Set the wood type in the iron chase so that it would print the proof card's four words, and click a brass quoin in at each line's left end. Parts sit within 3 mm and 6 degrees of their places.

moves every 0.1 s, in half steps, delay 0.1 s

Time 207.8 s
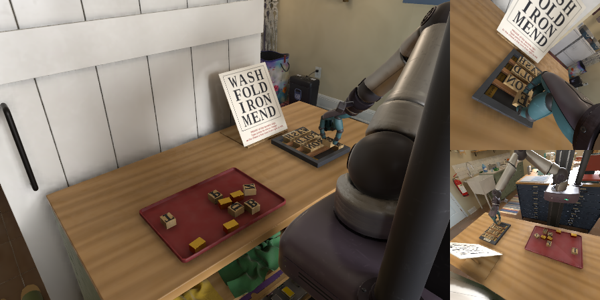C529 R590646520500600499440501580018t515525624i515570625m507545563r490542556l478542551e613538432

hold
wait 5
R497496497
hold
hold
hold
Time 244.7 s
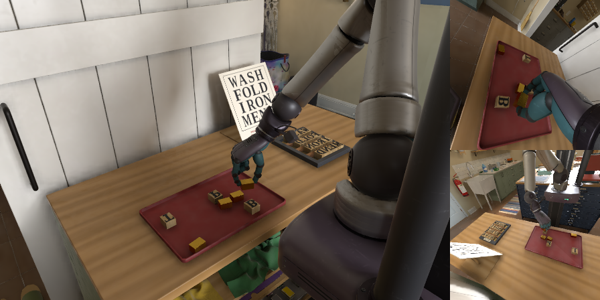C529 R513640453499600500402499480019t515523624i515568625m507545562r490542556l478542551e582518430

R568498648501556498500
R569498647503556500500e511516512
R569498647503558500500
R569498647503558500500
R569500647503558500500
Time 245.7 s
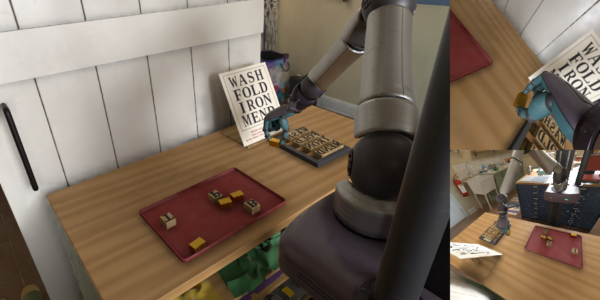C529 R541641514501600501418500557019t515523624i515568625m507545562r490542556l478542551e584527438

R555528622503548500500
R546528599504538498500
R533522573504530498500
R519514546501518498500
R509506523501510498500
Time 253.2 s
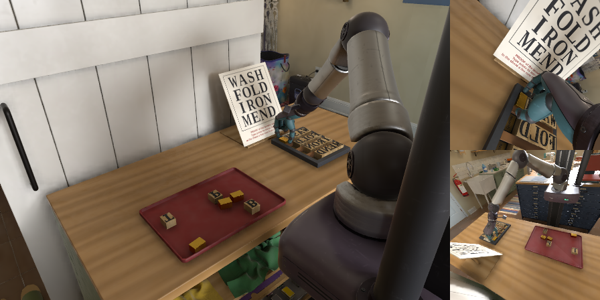C529 R552653538501600504440498580026t515518624i515576625m507543574r490540566l479539559e579544450

hold
Rt501504500i500495500
Rt500504500
Rt500504500i500495500
R498502499t500505500i500496500
Rt500505500i499500500
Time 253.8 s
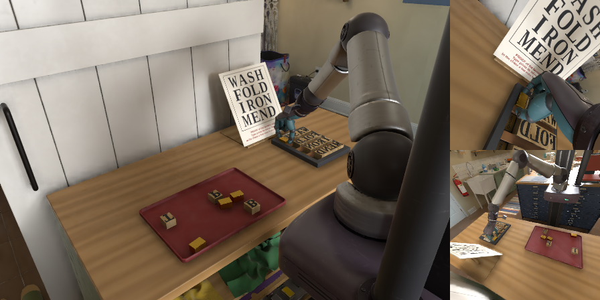C529 R552653538501600503440498580023t515520624i515572625m507543574r490540566l479539559e579544450

Ri500501500
Rt501505499i501494499
Rt501512497i501486497m500500497r500500497l500501498
Rt502518495i502481495l501500497
Rm500500497r500500497l501500497
Rt502517496m500500497r500500497l501501498
Rm500500497r500500497l500500498
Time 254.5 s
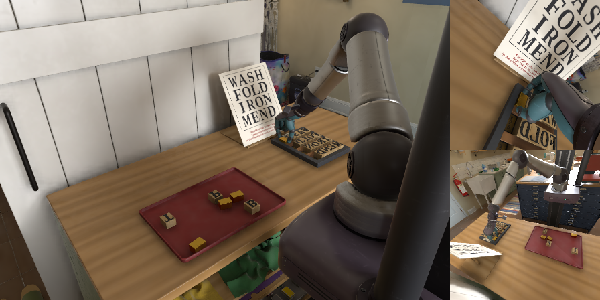C529 R552653539501600503440498580018t515523624i515569625m507543571r490540563l479539557e578544451

Rm500500497r500500497l500500498
hold
Rm500500497r500501497l500501498
R500498497
R500496497m500500497l500501498
Rm500501498r499501498l500501498
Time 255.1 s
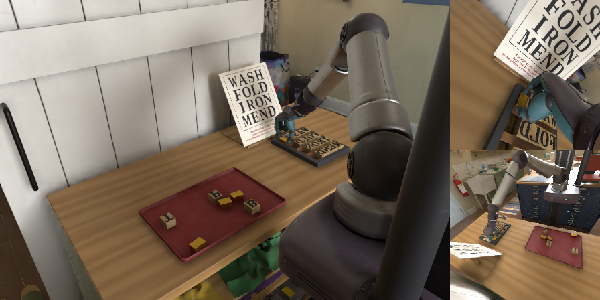C529 R552653539501600503440498580018t515523624i515569625m507544566r491541558l479540553e578544451

hold
hold
Rm500501499r500502499
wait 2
Rt500509498i501491498
R501498498t499500500i500499500m500499501r500499500
Rt500498500i500502500
R501494498t500497500i500503500
R500488497
R500478497
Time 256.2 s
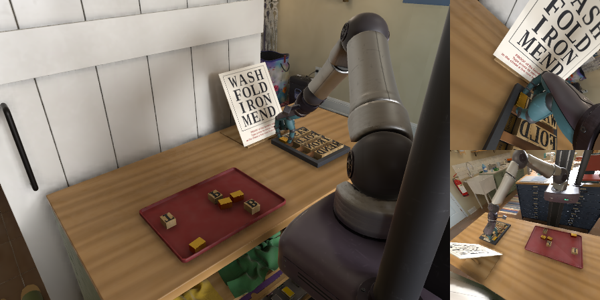C529 R552653539501600504440498580022t514520624i515572625m507544564r490542556l478541551e579544450

R500466497i500502500m500500504r500499502l500500502
R498458493m500500506r500499506l500499503
R486458473500508500500t501500500m500500506r500499505l501498506
R472462446500516500500m499500506
R453466412500526500500r500500502l500500503
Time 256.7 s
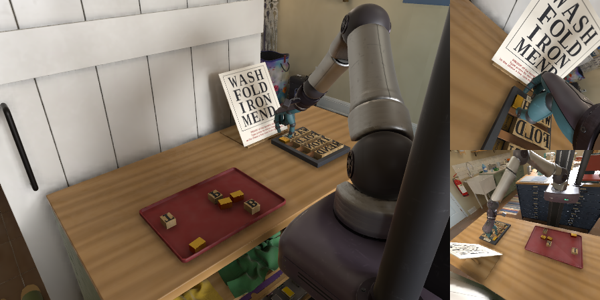C529 R552647538501600504440498580024t514520624i515574625m507544569r490541561l478540554e578539448

R437466384499534502500t500498500i500502500m500500503r500500502l500500502
R427472368499540502500r500500502l500500502
R423478360497542500500m500500501r500500502
R423490357498542499500r500500502e431432439
R424496356498542499500r500500502l500500501e430444443
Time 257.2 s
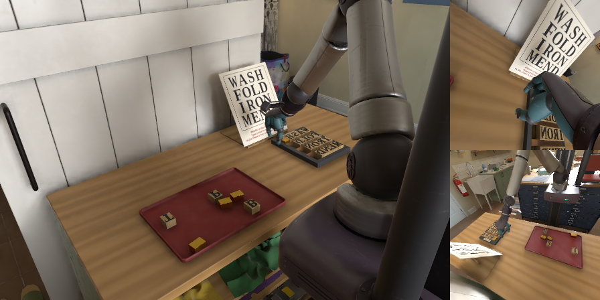C529 R537641513501600503463498593027t515518624i515576625m506544574r490541564l478539559e571522437

R425502354498544499500e431456449
R425504354498544499500
R424504356497544500500
R424506356497542500500
R423504357499542502500
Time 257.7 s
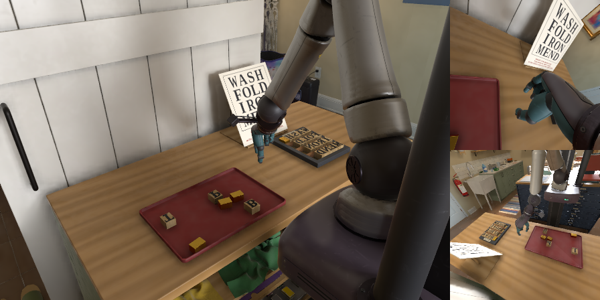C529 R521641484501600502494498600027t515518624i515576625m506544574r490541566l478539560e557513426

R423504357500544500500e427496472
R423504357500544500500
R423506357498544499500
R423506357497542500500
R420506357497542500500
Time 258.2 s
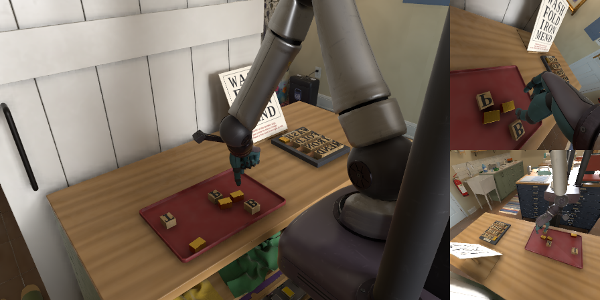C529 R506642456501600501524498597027t515518624i515576625m506544574r490541566l478539560e542512420

R420508357499544502500
R420512357499544502500
R420520357499544502500
R422528362499542502500
R430534373499538502500
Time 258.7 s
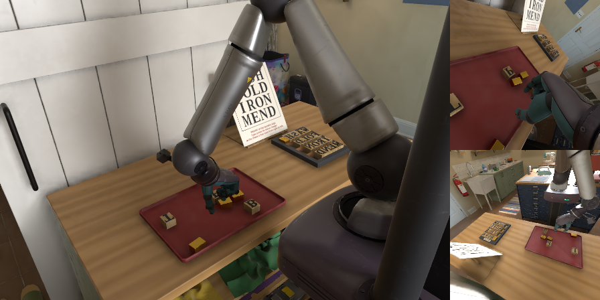C529 R490644427501600501553499585027t515518624i515576625m506544574r490541566l478539560e524517415

R442534391499532502500
R456528415499526502500
R468522441499518502500
R482512465
hold
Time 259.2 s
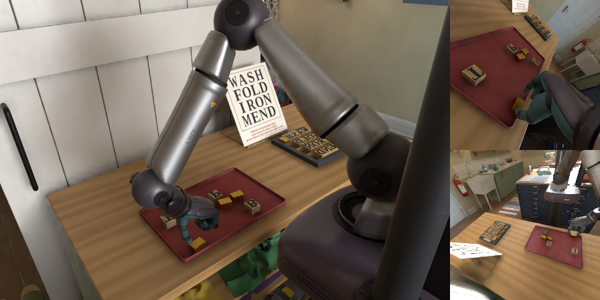C529 R479650409500600501568499573027t515518624i515576625m506544574r490541566l478539560e508528411

hold
R501500498
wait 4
R504498501
hold
R504500501500502500500
R503500503
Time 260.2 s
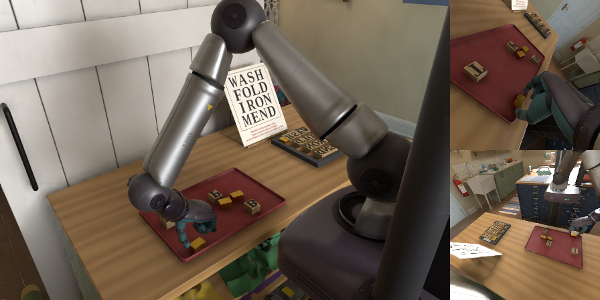C529 R478651406500600500569500572027t515518624i515576625m506544574r490541566l478539560e507529411

hold
hold
R503498500
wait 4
R504502498
R505506497
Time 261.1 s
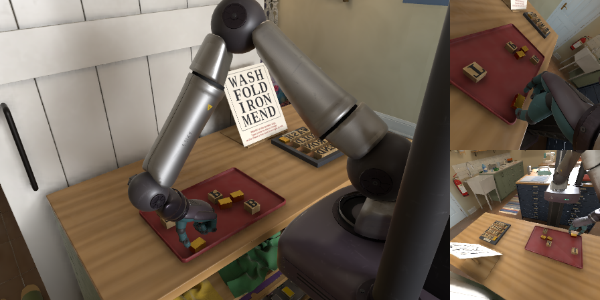C529 R478651407500600500570500572027t515518624i515576625m506544574r490541566l478539560e507529411

R505510497
R504514498
R503516500
R503518500t500504500i500495500
R503514500
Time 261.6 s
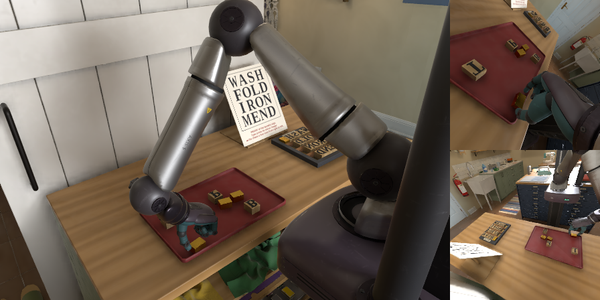C529 R479653406500600500570500572027t515518624i515576625m506544574r490541566l478539560e506531411

R503510500t500504500i500495500
Rt500504500i500495500
Ri500495500
Rt500501500i500498499
R501498498t501506499i501493498m500500499r500500499l501500499
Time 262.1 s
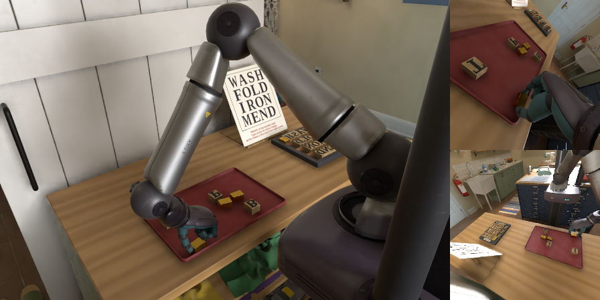C529 R479655406500600500570500572020t515522624i515571626m506544574r490541566l478539560e505532411

R501488498t501511498i502488497m500500497r500500497l501500497
R501476498t501513497i502486497
R503456500t501514497m500500497r500500497l501500497
R504444501m500500497r500500497l500500498
R504452501m500500497l500500498
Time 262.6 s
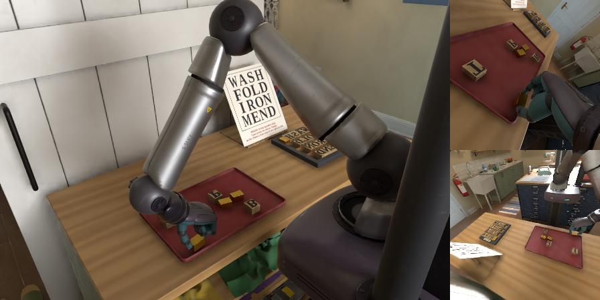C529 R479651406500600500570500572018t515523624i515569625m506544570r490541562l479539556e506530411

Rm500500497r500500497l500500498
R503488500
Rm500500497r500501497l500501498
hold
Rm500500497l500501498
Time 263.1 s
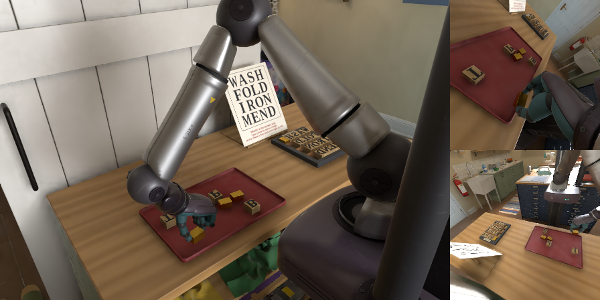C529 R479646406500600500570500572018t515523624i515569625m506544566r491541558l479540553e510526411

R511494512500496500500m500501498r499501498
R526486534500488500500
R548474568500478500500
R568466600500468500500m500500499r500501499l500501499
R584464622498460499500
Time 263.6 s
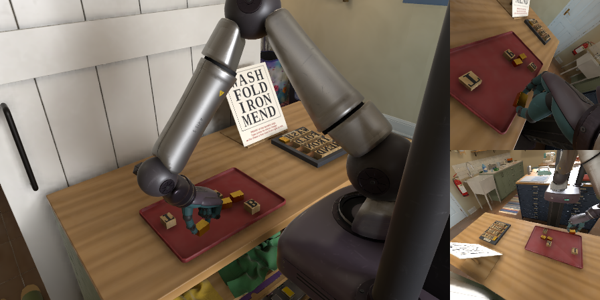C529 R482645411500600500566500575019t515523624i515569625m506545563r490542556l478541552e513523412

R593470633498456499500
R597480638500454497500
R598488639501454498500
R598494639501454498500
R598498639500452500500
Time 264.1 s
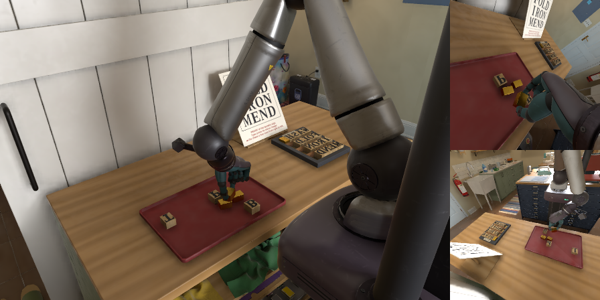C529 R501639441501600500537500593019t515523624i515569625m506545563r490543555l478542551e535512416

R598498639500452500500
R598498639501452498500
R597498641503454500500
R597498641503454500500
R597500641502454501500e586516540
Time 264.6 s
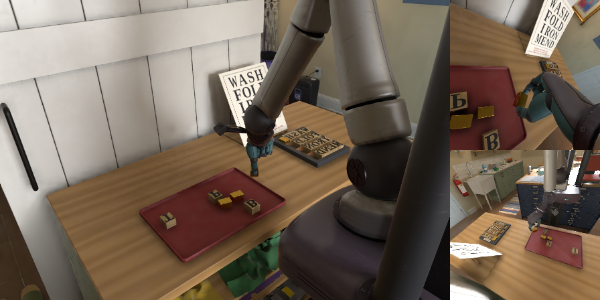C529 R518639467502600500508500600019t515523624i515569625m506545563r490543555l478542551e551508419

R597500641500452500500e596526547
R598500642501452498500
R598500642503452500500
R597506644503454500500
R597514644502454501500
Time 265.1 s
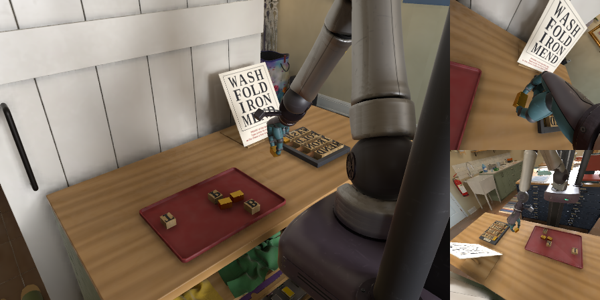C529 R540640498502600501471500596019t515523624i515569625m506545563r490543555l478542551e569513427

R591524636502456501500
R582528621502462501500
R567528598503468503500
R550524572504476501500
R532516547503484500500
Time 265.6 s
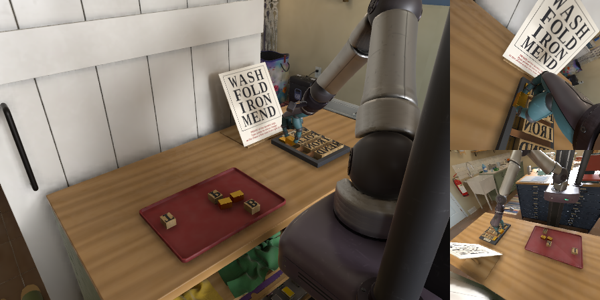C529 R555644522502600502447500585019t515523624i515569625m506545563r490543555l478542551e588529439

hold
hold
R502498501502500501500
hold
Rt502514497
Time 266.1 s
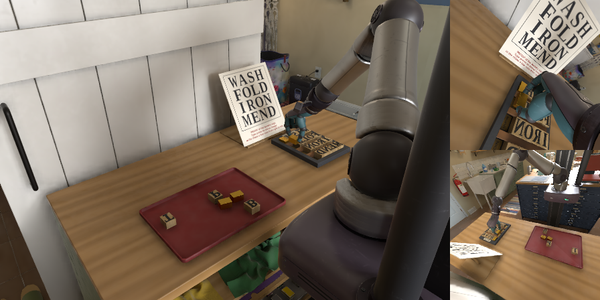C529 R560647528502600503441499581019t515523624i515569625m506545563r490543555l478542551e591535442

hold
hold
hold
R498498496
R497498495
hold
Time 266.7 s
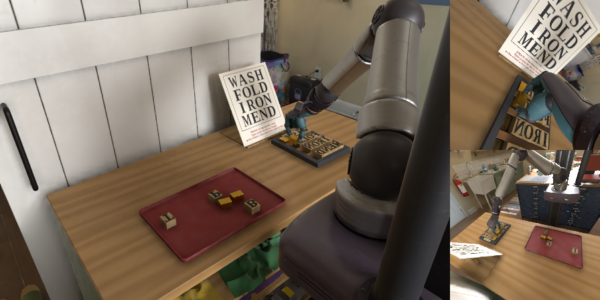C529 R560647528501600503441498581019t516523624i515569625m506545563r490543555l478542551e592536442

R495496496
hold
hold
hold
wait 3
R503506497506500505500
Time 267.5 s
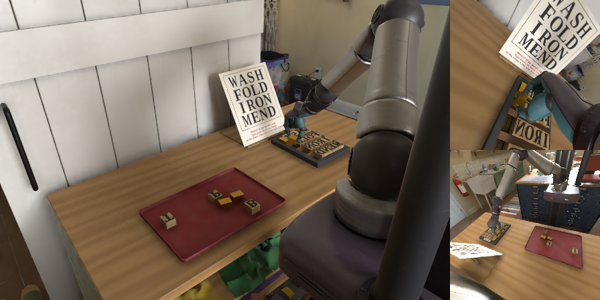C529 R559646528501600503441498581019t516523624i515569625m506545563r490543555l478542551e592535442

R504512498511500509500
R505518497513500513500
R505516497512500510500
R506512499
R506508502
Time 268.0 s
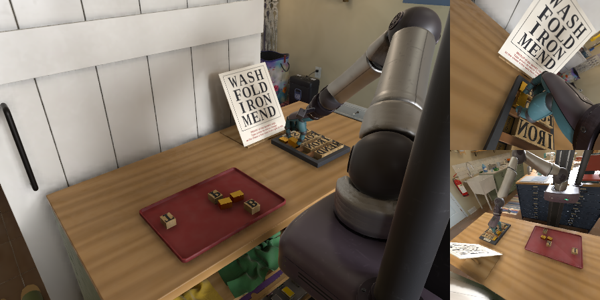C529 R560649528496599510442490581019t516523624i515569625m506545563r490543555l478542551e601541441

R506506502
R503508500
R504506495
R504502493
R501502493494500495500
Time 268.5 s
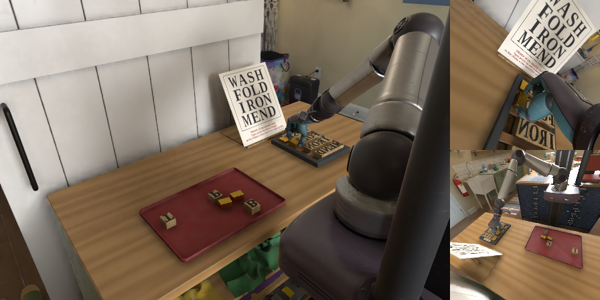C529 R560651529495599511442488580019t516523624i515569625m506545563r490543555l478542551e604544441

R497504497486500491500
R494508501486500489500e419474524
R493510502488500490500t501510498i501489498e434486521
Rt500503499i500496499e459492513
Rt500499500i500501500
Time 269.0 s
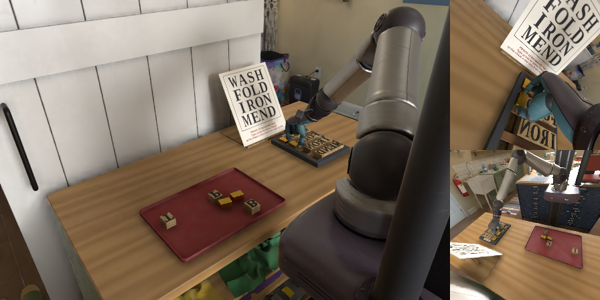C529 R560653528500600503441498581018t516524624i515570625m506545563r490543555l478542551e595541444

Rt500497500i500503500
hold
hold
hold
Ri500502500
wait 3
R500494497i500503500
R500488497
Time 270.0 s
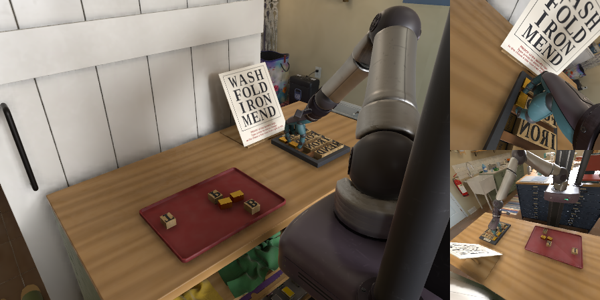C529 R560653529501600502441499581023t515520624i515572625m506545563r490543555l478542551e593540445

R500480497
R501476496498500499500
R506478489492500494500m500499503r500499502l500499501
R512482482483500489500i500499500m500499507r500498506l501497503
R515486476477502484500m500499508l500499504
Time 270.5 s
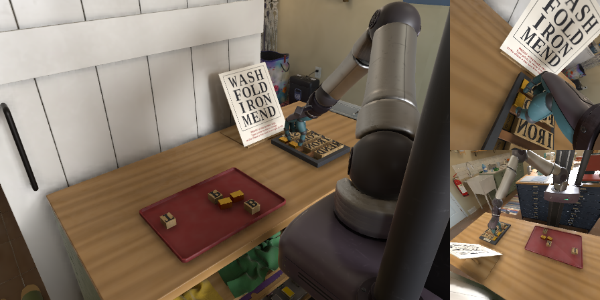C529 R560651528502600502441499581024t515520624i515574625m506545563r490543555l478542551e591538444

R516486474475502483500m500500506l500499503
R511496480481502485500m500500505r500500502l501500505
R507504488r500500502
R504514495r500500502l501500504
R501518496r500500502l500500502
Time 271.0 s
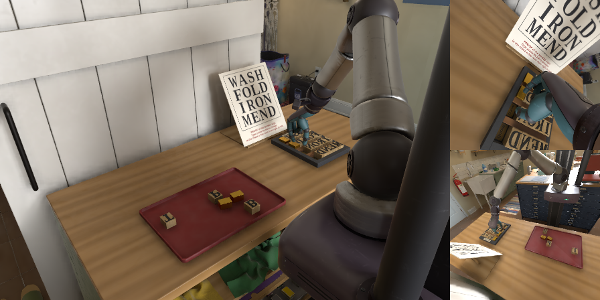C529 R563649524512599488443517580023t516520624i515573625m506543573r490541562l479539558e579534445

R500520497m500500501r500500502
R501524496i500502501r500500502
R502526494
R504526493
R505516491i499506502
